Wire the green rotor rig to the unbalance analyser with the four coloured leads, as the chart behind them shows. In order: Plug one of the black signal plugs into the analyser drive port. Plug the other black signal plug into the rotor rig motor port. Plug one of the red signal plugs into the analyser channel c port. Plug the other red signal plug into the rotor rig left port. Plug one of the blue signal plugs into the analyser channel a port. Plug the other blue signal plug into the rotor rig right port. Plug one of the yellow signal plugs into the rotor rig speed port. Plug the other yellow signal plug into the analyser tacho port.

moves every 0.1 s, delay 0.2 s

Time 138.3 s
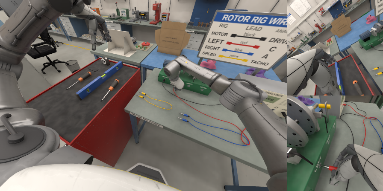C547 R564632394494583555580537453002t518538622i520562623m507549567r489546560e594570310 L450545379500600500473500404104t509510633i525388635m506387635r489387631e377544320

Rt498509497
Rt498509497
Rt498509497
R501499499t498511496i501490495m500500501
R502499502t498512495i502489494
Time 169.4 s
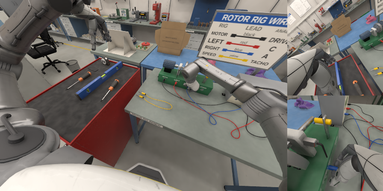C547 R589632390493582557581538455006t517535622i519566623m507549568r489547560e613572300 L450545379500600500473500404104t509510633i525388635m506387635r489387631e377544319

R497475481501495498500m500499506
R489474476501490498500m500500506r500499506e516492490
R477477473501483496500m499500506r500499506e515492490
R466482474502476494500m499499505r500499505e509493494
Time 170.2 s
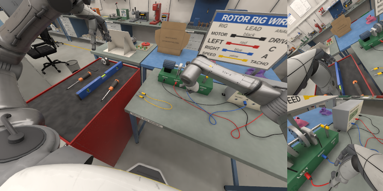C547 R571618375479581555595529493008t517533622i519568623m507547579r489544571e622566294 L450545379500600500473500404104t509510633i525388635m506387635r489387631e377544320

R450507493503472493500m500500501
R450506493503471494500
R450506494503471494500
R450507494503472494500
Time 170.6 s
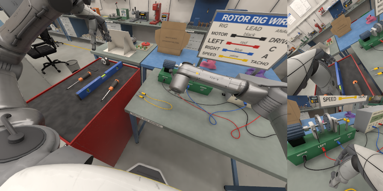C547 R548622372466582547592518534009t517533623i519568623m507547580r489544571e617566298 L450545379500600500473500404104t509510633i525388635m506387635r489387631e377544320

R450506494503472494500
R450506494503472494500
R454506494503475494500
R460505495503478495500
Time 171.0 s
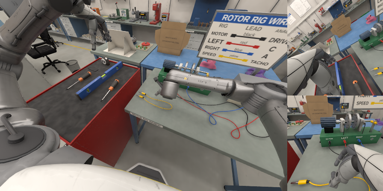C547 R526625369458584533571507570009t517533623i519568623m507547580r489544571e610566304 L450545379500600500473500404104t509510633i525388635m506387635r489387631e377544320

R470503496502483497500
R480501497501488498500
R491500499
R498499499
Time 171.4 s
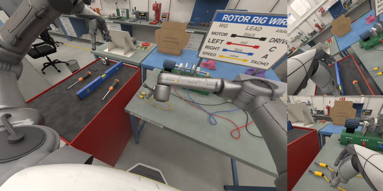C547 R510627367456587523547501588009t517533623i519568623m507547580r489544571e602565308 L450545379500600500473500404104t509510633i525388635m506387635r489387631e377544320

hold
R501499499
R500500500
R493506503
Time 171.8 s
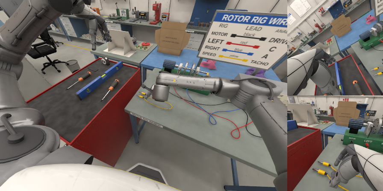C547 R508627367455587522544500590009t517533623i519568623m507547580r489544571e600565309 L450545379500600500473500404104t509510633i525388635m506387635r489387631e377544320

R485512507
R481516510
R481518510500501500500
R486517506501501500500e481517503
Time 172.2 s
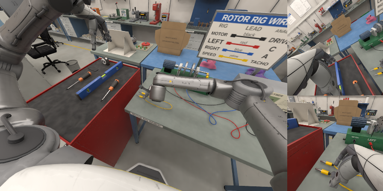C547 R503631370455587522544500590009t517533623i519568623m507547580r489544571e597567310 L450545379500600500473500404104t509510633i525388635m506387635r489387631e377544320

R492514503e488516500
R497513501
R498512500
R500508499
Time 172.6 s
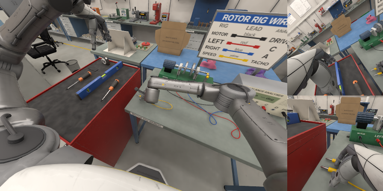C547 R498639373456587522545500589009t517533623i519568623m507547580r489544571e589573311 L450545379500600500473500404104t509510633i525388635m506387635r489387631e377544320

Ri499502501
Ri498503502
Ri498504502
Ri499501501
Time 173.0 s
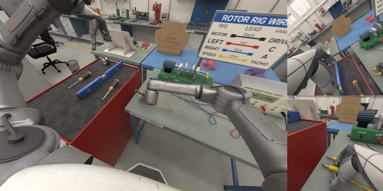C547 R497641373456587523545499589008t517533622i519567623m507547580r489544571e588575312 L450545379500600500473500404104t509510633i525388635m506387635r489387631e377544320

hold
Rt500501500i500500501
Rt501504500i501496500
R501503499i501495500
R501503499t500504500i500495500
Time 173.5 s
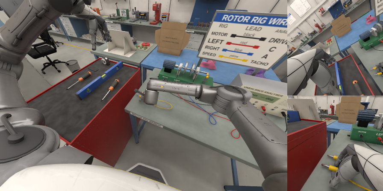C547 R497641373455587523545500589008t517533622i518568624m507547580r489544571e588575311 L450545379500600500473500404104t509510633i525388635m506387635r489387631e377544320

R501503498t501503501i500496501
Rt500505499i500495498m500500499r500500499
R501504498t501513495i502487493m500500497r500500497
Rt502521491i504480488m500500496
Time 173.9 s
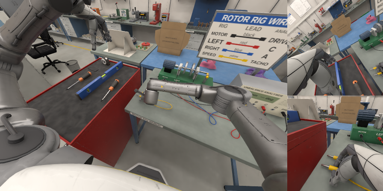C547 R497641374455586523545500589002t517537622i519563624m507547580r489544571e588575311 L450545379500600500473500404104t509510633i525388635m506387635r489387631e377544320

Rt502520492r500500497
Rt502520492m500500497r500500497
Rt502520493m500500497r500500497
R501502499t502520493m500500497r500501497
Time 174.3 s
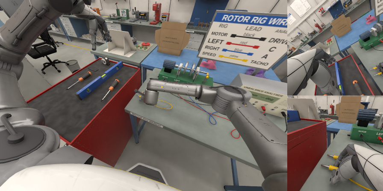C547 R497642373455587523545500589000t518538620i519561622m507547576r489544568e588576311 L450545379500600500473500404104t509510633i525388635m506387635r489387631e377544320

R502494499500502500500t502520493m500500497r500501497
R503484499499504501500t502520492m500500497r500501497
R508474498499507502500t501516494i503484491m500500497r500501497
R517469495499511503500t500510497i502489495m500500497r500501497
